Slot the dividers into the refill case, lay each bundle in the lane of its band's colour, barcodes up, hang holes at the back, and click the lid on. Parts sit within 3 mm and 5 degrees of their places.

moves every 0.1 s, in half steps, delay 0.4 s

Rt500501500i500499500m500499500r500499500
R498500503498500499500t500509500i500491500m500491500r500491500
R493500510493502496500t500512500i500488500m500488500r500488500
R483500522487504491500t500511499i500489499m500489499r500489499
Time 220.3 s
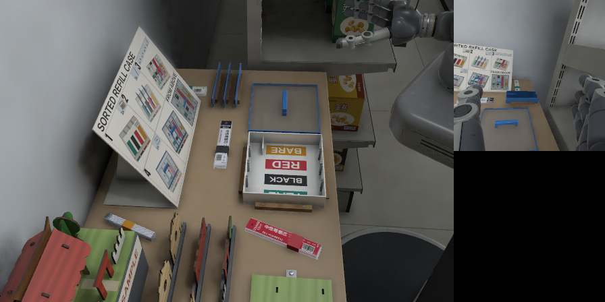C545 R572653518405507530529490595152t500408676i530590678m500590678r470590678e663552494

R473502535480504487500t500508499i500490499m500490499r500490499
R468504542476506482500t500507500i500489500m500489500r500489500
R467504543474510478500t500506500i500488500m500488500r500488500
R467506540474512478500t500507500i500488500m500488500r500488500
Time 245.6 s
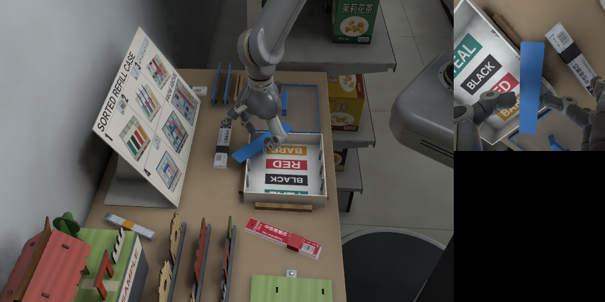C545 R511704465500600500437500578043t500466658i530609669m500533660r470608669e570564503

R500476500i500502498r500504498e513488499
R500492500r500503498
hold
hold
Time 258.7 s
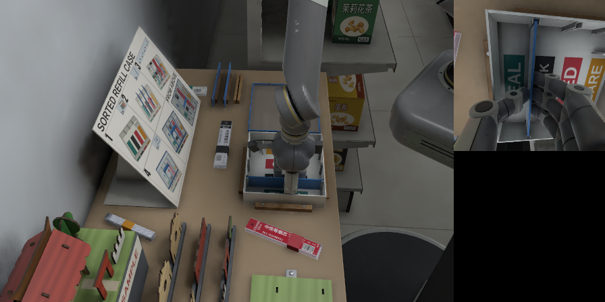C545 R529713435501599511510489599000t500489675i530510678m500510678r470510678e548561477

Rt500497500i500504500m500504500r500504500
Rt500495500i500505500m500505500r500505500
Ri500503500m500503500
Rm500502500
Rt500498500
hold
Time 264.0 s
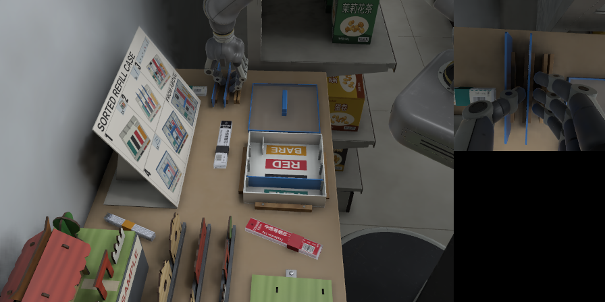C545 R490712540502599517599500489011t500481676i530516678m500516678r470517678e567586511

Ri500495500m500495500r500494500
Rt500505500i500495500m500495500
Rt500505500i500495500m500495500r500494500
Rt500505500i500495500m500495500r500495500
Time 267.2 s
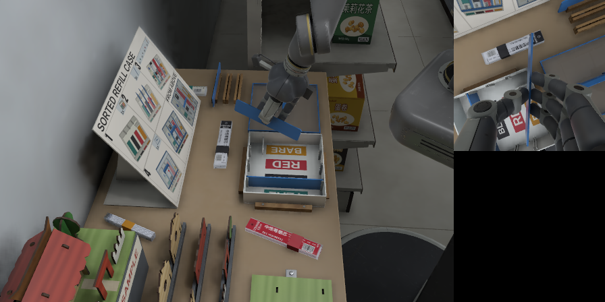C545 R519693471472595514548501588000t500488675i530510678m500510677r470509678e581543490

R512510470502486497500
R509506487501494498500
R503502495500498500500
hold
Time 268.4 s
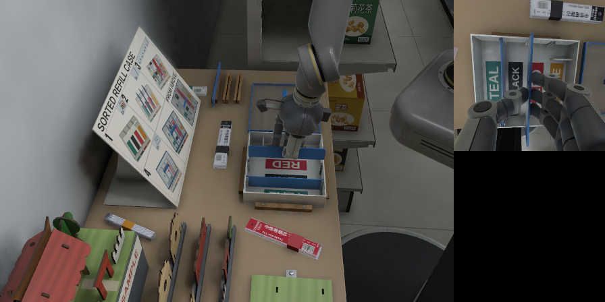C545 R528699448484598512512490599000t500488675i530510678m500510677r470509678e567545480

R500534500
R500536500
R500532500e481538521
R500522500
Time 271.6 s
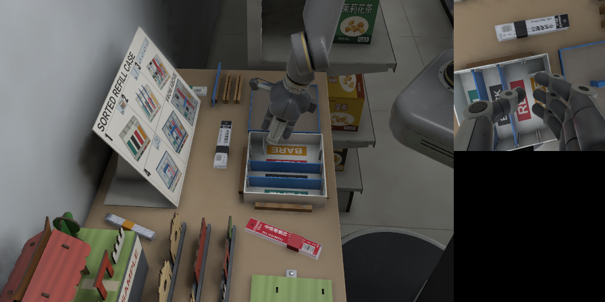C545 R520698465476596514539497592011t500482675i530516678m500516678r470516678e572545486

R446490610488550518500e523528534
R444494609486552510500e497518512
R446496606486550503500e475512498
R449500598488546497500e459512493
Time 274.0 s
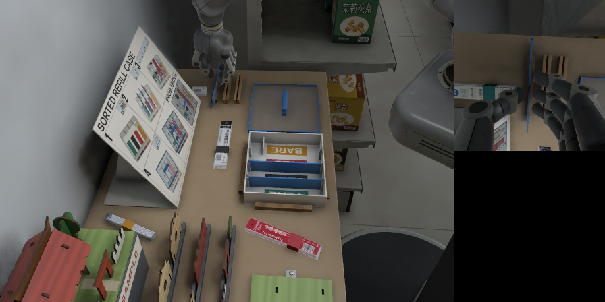C545 R481706541501598518599501489011t500482675i530516678m500516678r470516678e565586510

R500506500
hold
hold
hold
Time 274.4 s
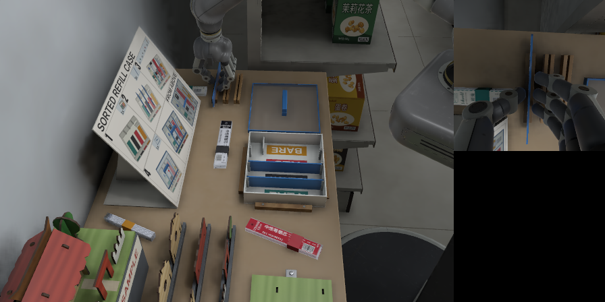C545 R481711541502598517599500489011t500482675i530516678m500516678r470516678e562592510

Rt500504500i500495500m500495500r500495500
hold
Ri500495500r500495500
Rt500504500i500495500m500495500r500495500
Rt500504500i500495500m500495500r500495500
Rt500504500r500499500
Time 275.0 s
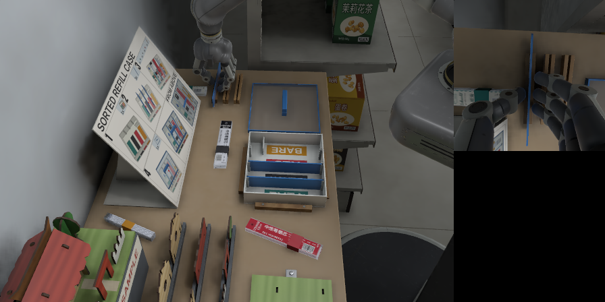C545 R481712541501598518599500489010t500482675i530516678m500516678r470516678e562592510

Rt500504498i500498499m500499499r500497498
Rt500509495i500496497m500496497r500495497
Rt500513493i500494496m500494496r500492496
Rt500512494
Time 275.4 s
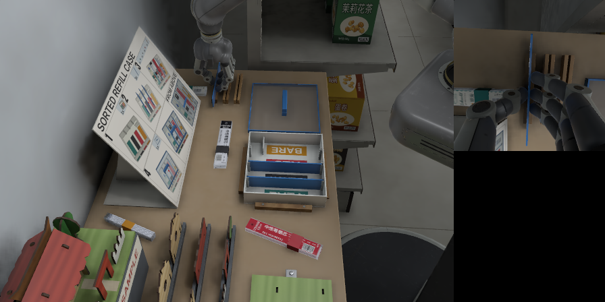C545 R481712541502598518599500489001t500486676i530510678m500510678r470511679e562592510

R498494499i500493497m500493497r500491497
R498484499
R499468497500498500500
R503450495501496503500
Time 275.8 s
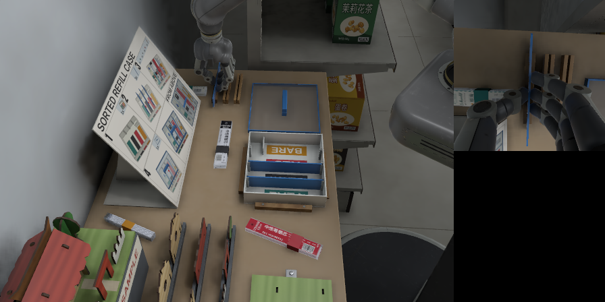C545 R481712541502598518599500489000t500488675i530510678m500510677r470511678e562592510

R513442484503490507500
R526446464506478513500
R535456446508468517500e569418504
R541468436511462519500e568422498
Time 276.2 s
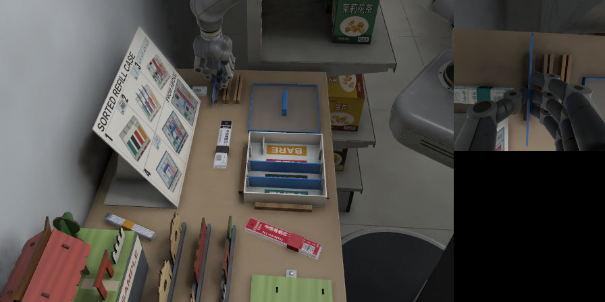C545 R481709540502598518599500490000t500488675i530510677m500510677r470509678e563590510

R545480431514460519500e554420483
R545486431514462516500e536424471
R541490436511466512500
R537492443512468510500
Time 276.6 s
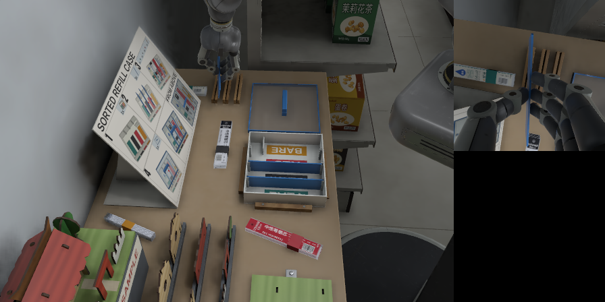C545 R485697533489597522599510505000t500488675i530510677m500510677r470509678e574574510

R538494441513466509500e522464481
R550494423516458505500e530474491
R560494403517450499500e534480496
R563498395516446489500e511472479
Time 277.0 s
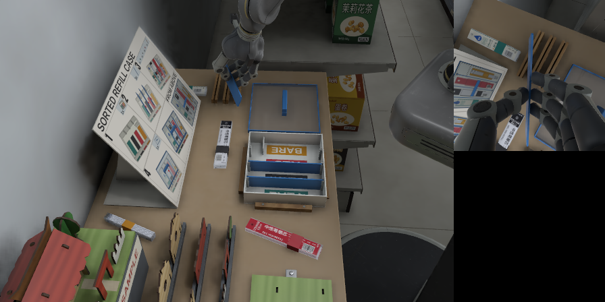C545 R494693519471592526592520534000t500488675i530510677m500510677r470509678e582558505

R558502399512446477500e483460453
R550506408506452468500
R545508419501456465500
R542510425500458467500
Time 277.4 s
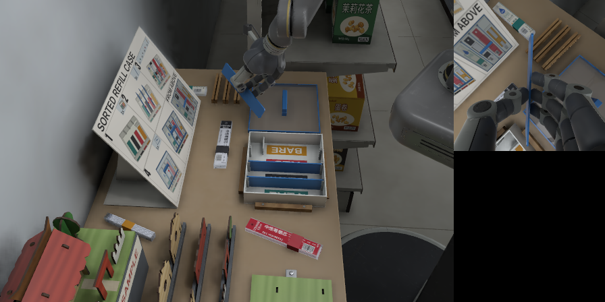C545 R505692502459588525575517563000t500488675i530510677m500510677r470509678e589551503

R541514422502456468500e456480443
R541518426501460472500
R535518439502466482500
R524516456502476489500
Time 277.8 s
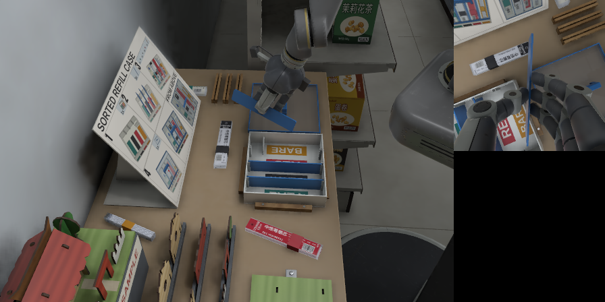C545 R517693481469594517548500588000t500488675i530510677m500510677r470509678e583542489

R516512472500484496500
R507508485501492498500
hold
hold
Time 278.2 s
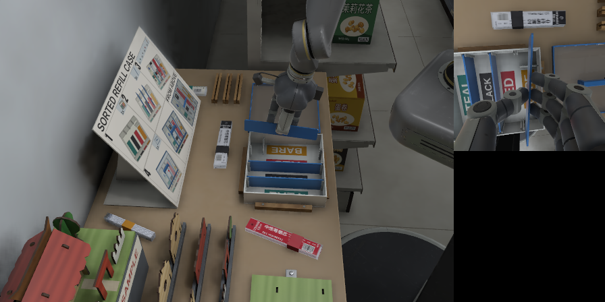C545 R526696466483598512519491598000t500488675i530510677m500510677r470509678e575540481

hold
R502506501
R503514499500498500500
R501520498
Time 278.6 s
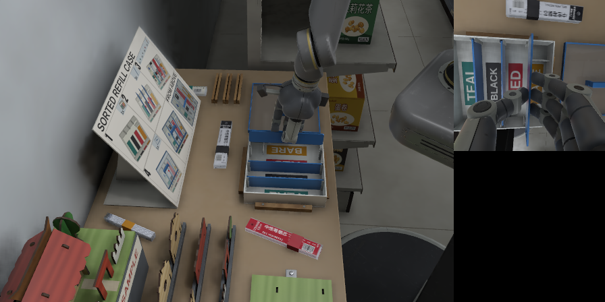C545 R529698462484598512512490599000t500488675i530510677m500510677r470509678e572541480

R500526500502500501500
R500534500
R500540500
R500540500e479546532
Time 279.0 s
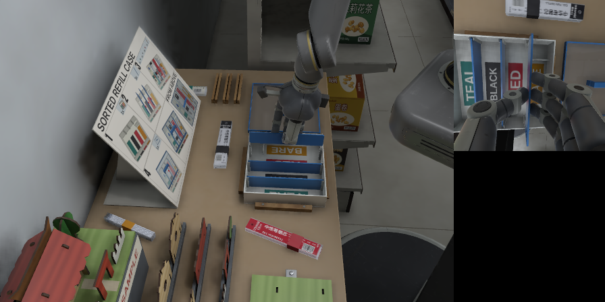C545 R529700462484598512511490599000t500488675i530510677m500510677r470509678e571542481

R501534498e483540530
R501522498500500500500e489526517
R500510500e495512508
hold
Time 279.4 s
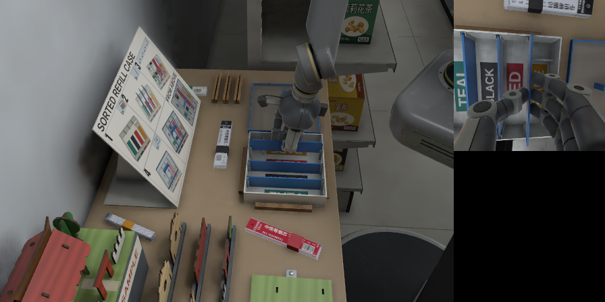C545 R529707462484598512511489599000t500488675i530510677m500510677r470509678e566550486

hold
hold
R500494500
R500484500
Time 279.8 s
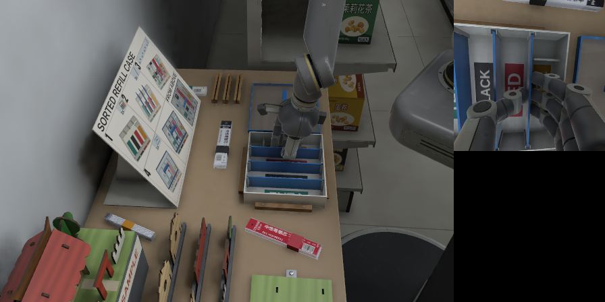C545 R529712462484598512511489599000t500488674i530510677m500510677r470509678e564556490

R500466500
R500452500
R501446498
R501450498
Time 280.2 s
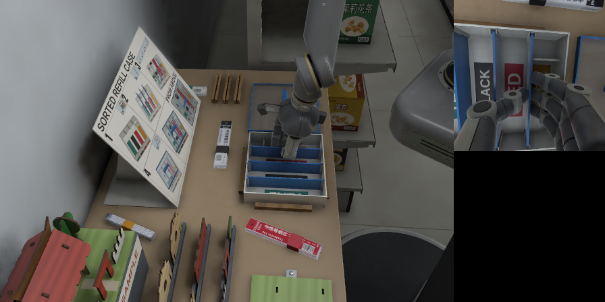C545 R529712462484598512511489599000t500488675i530510677m500510677r470509678e564555490

R500466500
R499482502t500511496i500493498m500493498r500492496
hold
R500498500
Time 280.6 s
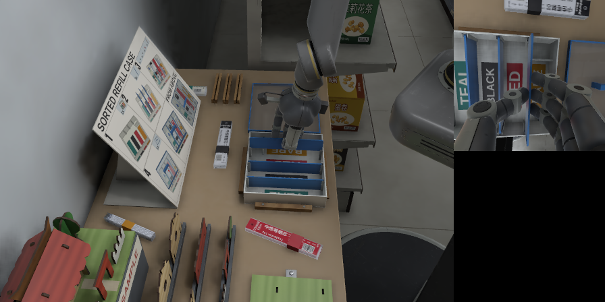C545 R529702462484598513511489599000t500488675i530510677m500510677r470509678e569545483

Re503502507
hold
hold
R500510500
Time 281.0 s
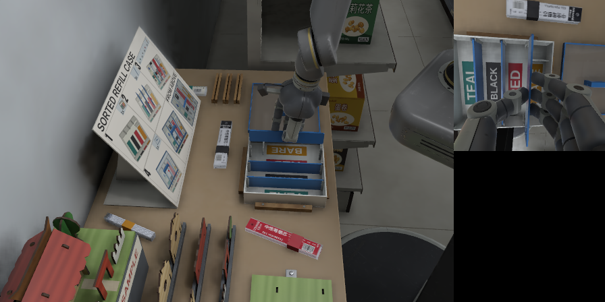C545 R529697462484598512511489599000t500488675i530510678m500509678r470509677e573540478

R500518500500498500500
R501526503
R501528503
R500528500
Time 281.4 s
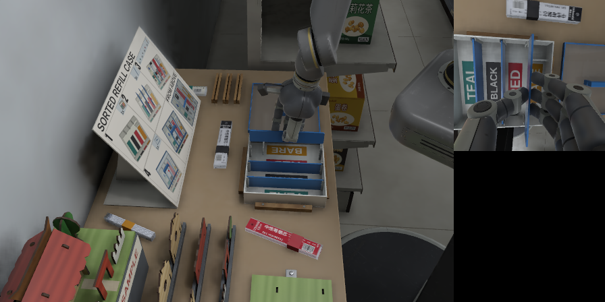C545 R529697462484598512511489599000t500488675i530510678m500509678r470509677e573540479

R500528500
R501534498
R503540499t500511495i500492496r500494498
R502542501
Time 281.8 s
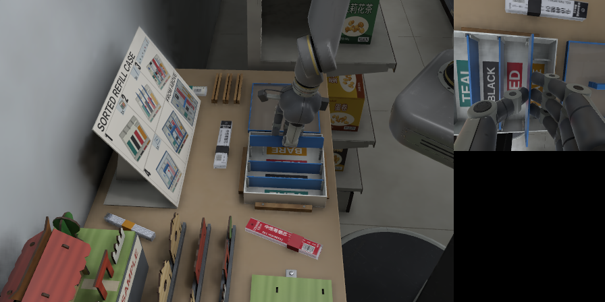C545 R529703462484598512510489599000t500488675i530510678m500509678r470509677e569545483

R502536501
R503528502
R503520502
R501516503501500498500
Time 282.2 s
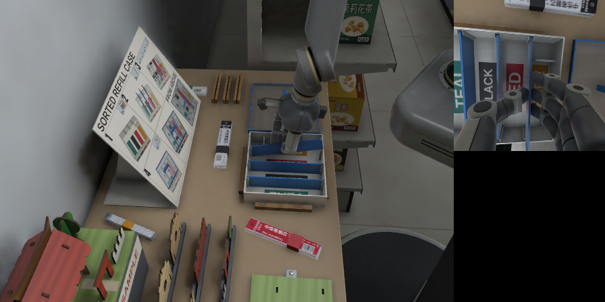C545 R529709462484598512510489599000t500489675i530510678m500509678r470508677e565552487

hold
hold
R502506504e502510511
R502496504e507498504
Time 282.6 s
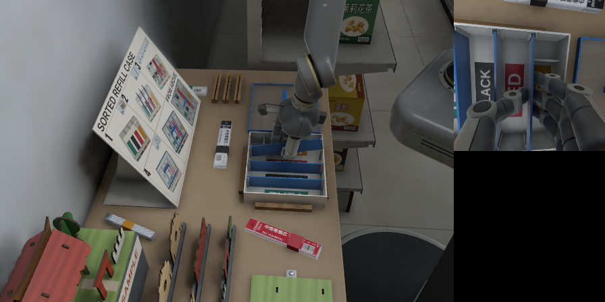C545 R529712462483598513510489599000t500489674i530510677m500509678r470509677e563556490

R502478501
R500456500
R500446500
R500450500
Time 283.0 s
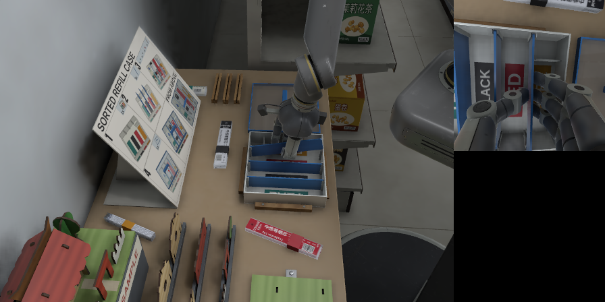C545 R529712462483598513510489599000t500489674i530510678m500510678r470509677e563556490

R500466500
R500480500
hold
hold
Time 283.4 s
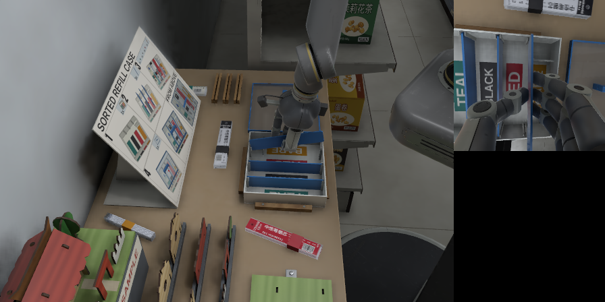C545 R529704462484598513510489599000t500489674i530510678m500510678r470509678e568547484

hold
hold
R499500502t500511495i500493498
R494500506 B497500500
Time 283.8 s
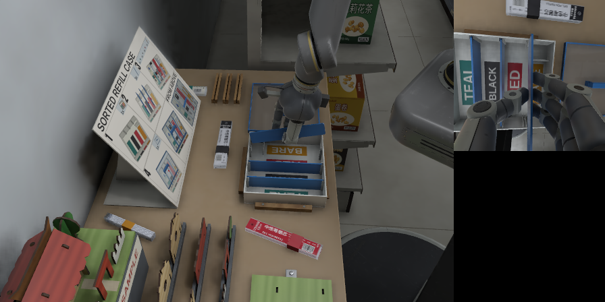C545 R529699462484598513510489599000t500489674i530510678m500510678r470509678e571541479

R489500510 B493500500
R487498513 B490500500
R486498515e503504509 B488500500
R482500517e503506509 B487500500
R481500519 B487500500
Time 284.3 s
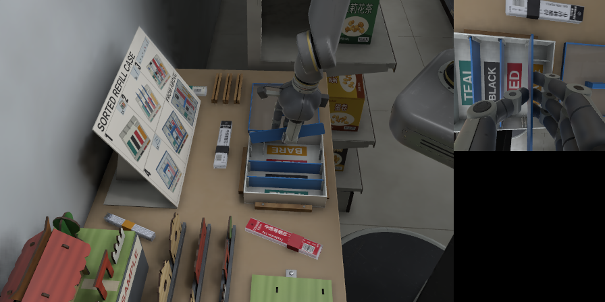C545 R529699462484598513510489599000t500489674i530510678m500510678r470509678e571541479

R483500515 B488500500
R485500512 B490500500
R490500508 B493500500
R495500504
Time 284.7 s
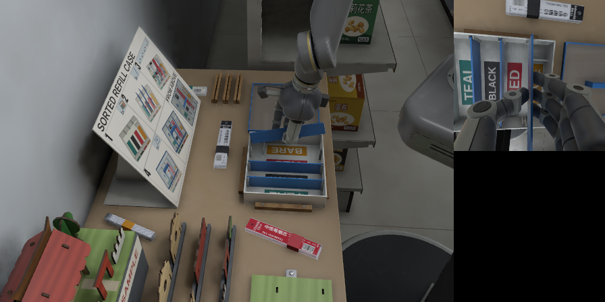C545 R529699462484598513510489599000t500489674i530510678m500510678r470509678e575542477

hold
R499500502
hold
hold
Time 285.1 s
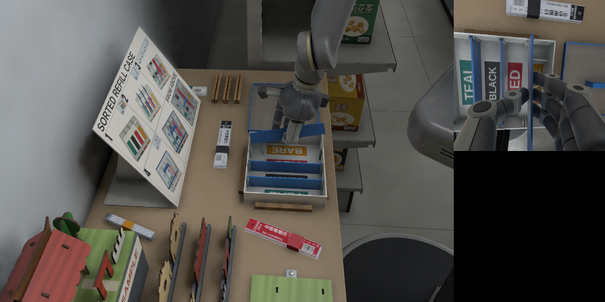C545 R529699462484598513510489599000t500489674i530510678m500510678r470509678e578543475

R499508502503502507500
R500516500505502515500
R499526497505502522500
R498530496505502525500
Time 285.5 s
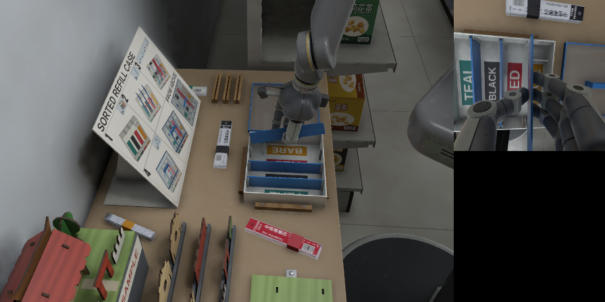C545 R529699462484598513510489599000t500489674i530510678m500510678r470509678e578543475

R495530497502502518500
R495528497501502510500
R499534497500500504500
R501540498e487550532
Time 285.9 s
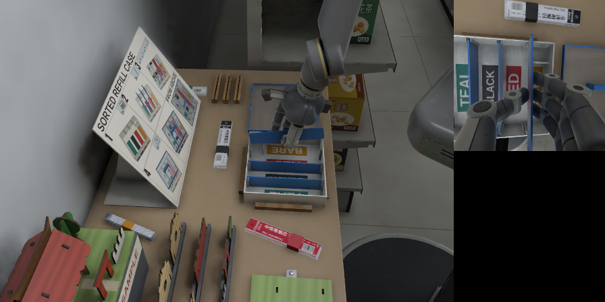C545 R529702462475596516513487598000t500489674i530510678m500510678r470509678e577547479

R502540501e485548526
R502534501e487540520
R501524498e491528513
R500524500e494528513
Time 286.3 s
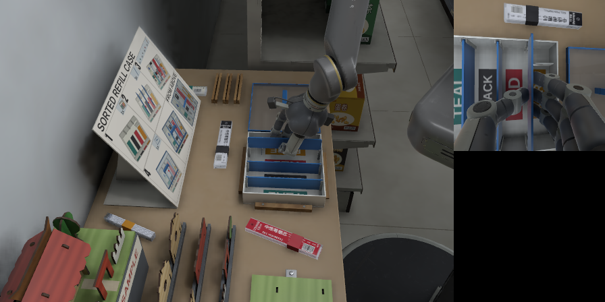C545 R528709462467593517515487598000t500489674i530510678m500510678r470510678e576558490

Re497526515
R503522499
hold
hold
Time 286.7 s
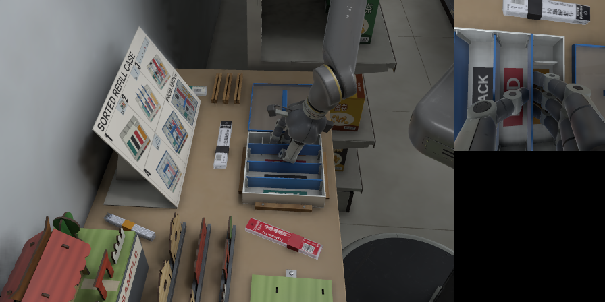C545 R528714462467593518514486598000t500489674i530510678m500510678r470509676e573564492

R503514499
R503504499
R503484499
R502462501
R500448500
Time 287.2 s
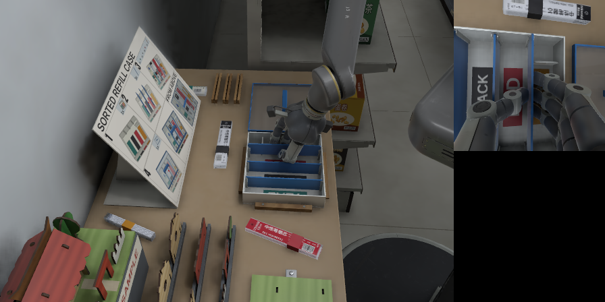C545 R527714462467593518513486598000t500489674i530510678m500509678r470509675e573564492

R500450500e527446472
R500466500e520464480
R500480500e510480488
R500492500e503492495
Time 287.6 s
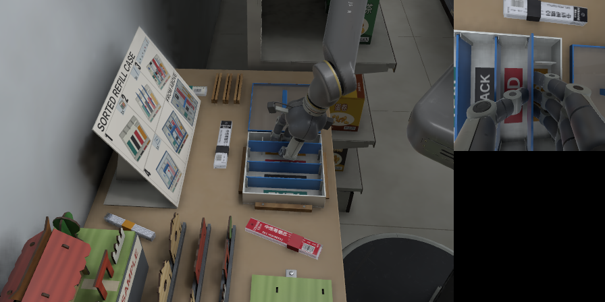C545 R528710462467593517514487598000t500488674i530510678m500510678r470509677e575559490

Re501498498
hold
hold
R500506500503500499500
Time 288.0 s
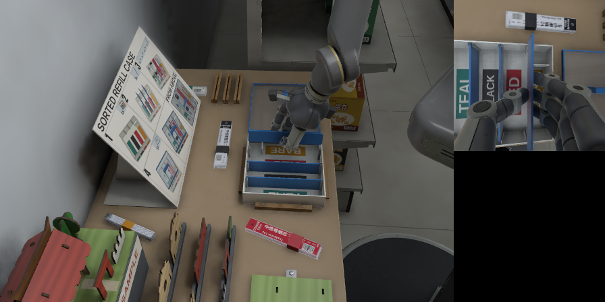C545 R528702462467593517514487598000t500488674i530510678m500510678r470509677e580550485

R498514499504500498500
R499518497504500498500
R501520498504500498500
R500520500m500494497r500492497
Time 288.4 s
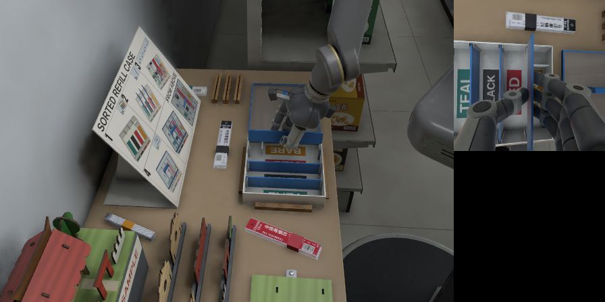C545 R528702462467593517514487598000t500488674i530510678m500510678r470509677e580550485

R500518500
R500520500
R500522500
R500522500
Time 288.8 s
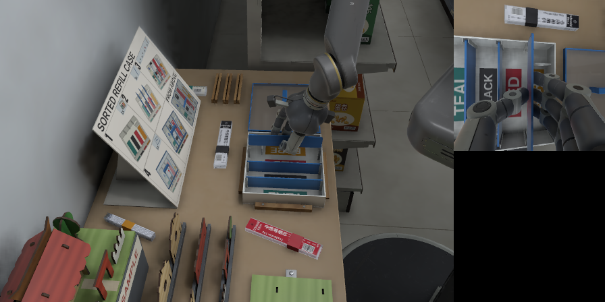C545 R528706462468593520514484598000t500488674i530510678m500510678r470509677e576553485

R500520500
R500514500e497522515
R500506500e501514510
hold
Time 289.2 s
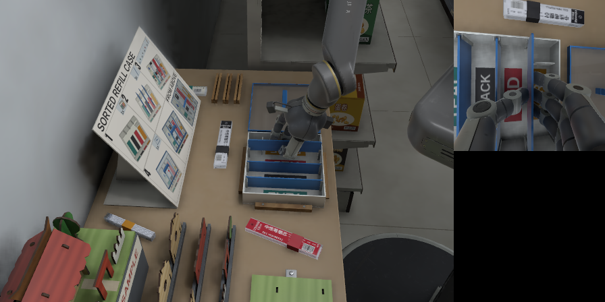C545 R528711462468593520514484598000t500488674i530510678m500510678r470509677e573558487

hold
Rt500508497i500495498m500495498r500493497
Rt500503499i500498499m500498499r500498499
Rt500499500i500501500m500501500r500501500
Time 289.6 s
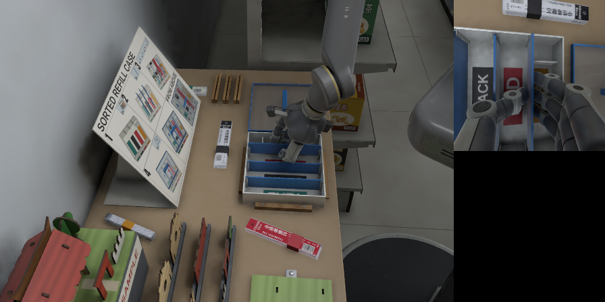C545 R528713462468593520514484598000t500488674i530510678m500510678r470509677e572562490

Rt500498500i500502500m500502500r500502500
Rt500497500i500503500m500503500r500503500
Rt500497500i500504500m500504500r500503500
Ri500503500m500503500
Ri500504500m500504500r500503500
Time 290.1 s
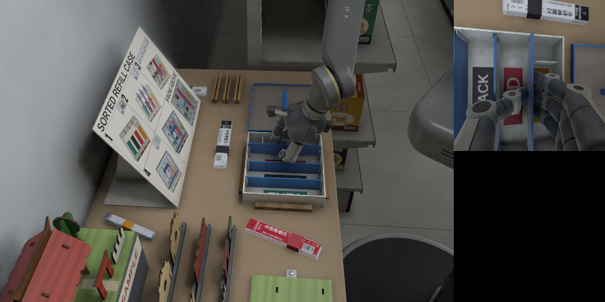C545 R528713462468593520514484598000t500487675i530511679m500511678r470510678e572562490

Rt500498501
Rt500498501r500503501
Rt500498501
R500498500
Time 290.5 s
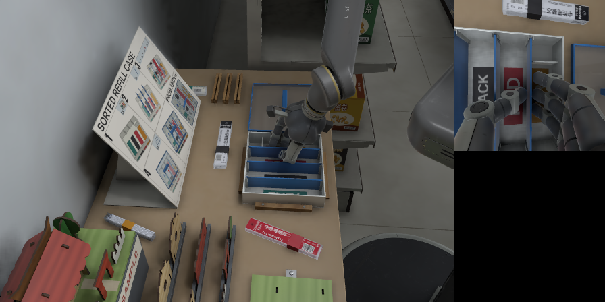C545 R528713462468593520514484598007t500484675i530515679m500514678r470513678e572562490

R500496500
R500496500t500499500
R500496500
hold
hold
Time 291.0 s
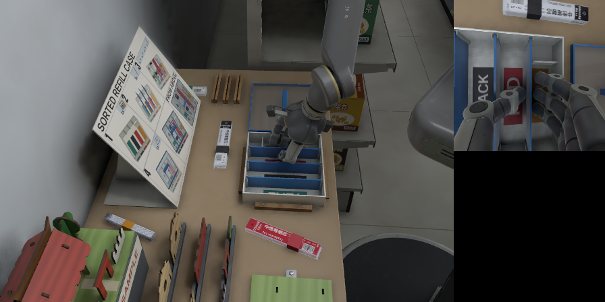C545 R528713462468593520514484598011t500482676i530517679m500517678r470516678e572562490

hold
R500490500t500492500i500508500m500508500r500508500
R500478500t500483500i500516500m500516500r500517500
R497458508m500515500
R490444520501500503500
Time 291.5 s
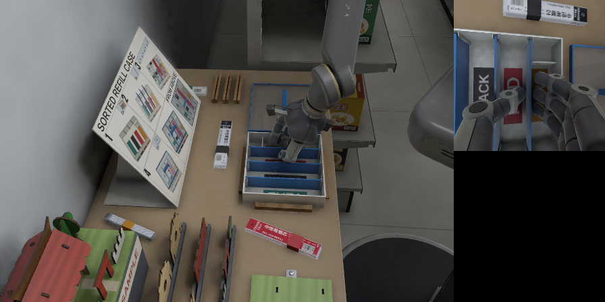C545 R528712462468593520514484598011t500482676i530517679m500517678r470516678e572561489

R472444544501500506500
R455454569503498507500m500502500e541462491
R442466589503498509500
R437476602506498513500t500499500
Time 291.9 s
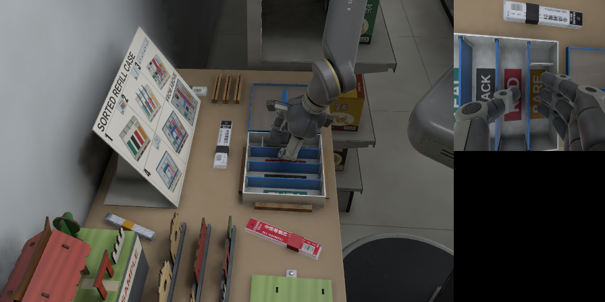C545 R527707462468593520514484598036t500470676i530529679m500529678r470529679e575555486

R434484605507500512500
R432488606508500510500e505520525
R430494605510500507500
R435500604508500503500
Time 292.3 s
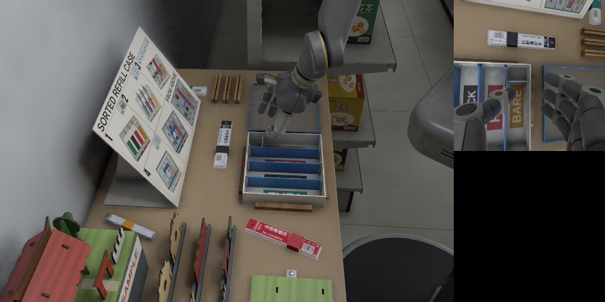C545 R518697476463590521514483597045t500465676i530533679m500533678r470533679e583547484

R442504589507500497500
R449506575504502493500
R456508564503502492500e432512451
R467506548502502494500
